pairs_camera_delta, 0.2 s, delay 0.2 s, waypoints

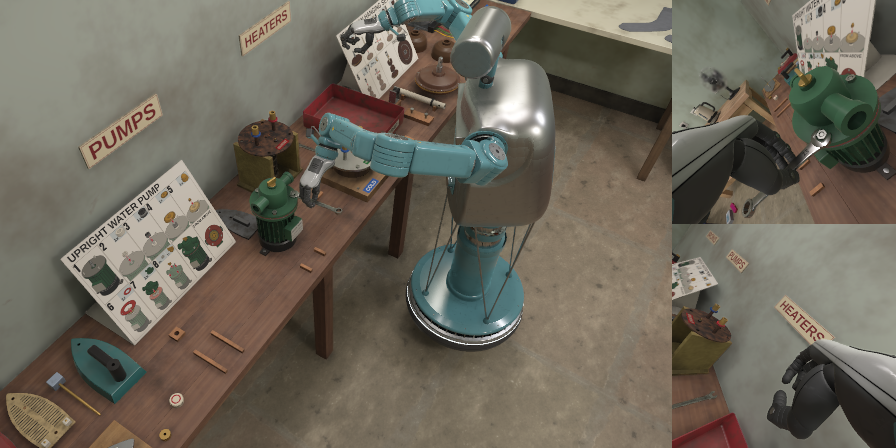R 49 -580 1895, -42 61 67, -91 -26 -33, 5, tips 18 32 106, 18 62 108, 6 43 74. L -69 -70 1633, 1 71 70, 51 -61 61, 8, tips 15 -35 124, 24 -58 125, 6 -57 126. Base. Camera 1347, 0 -67 -74

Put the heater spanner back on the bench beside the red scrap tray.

R: position x=+0 y=+1 z=+0 grip=-1 thumb thumb_x=+0 thumb_y=+1 thumb_z=+0 index index_x=+0 index_y=-1 index_z=+0 middle middle_x=+0 middle_y=+0 middle_z=-1 | L: position x=+3 y=-1 z=+1 rotation rx=+0.0 ry=-1.6 rz=-1.9 grip=-8 thumb thumb_x=+4 thumb_y=-22 thumb_z=-8 index index_x=-2 index_y=+10 index_z=-4 middle middle_x=+0 middle_y=+9 middle_z=-4 | base forward=+0 left=+0 turn_left=+0.0
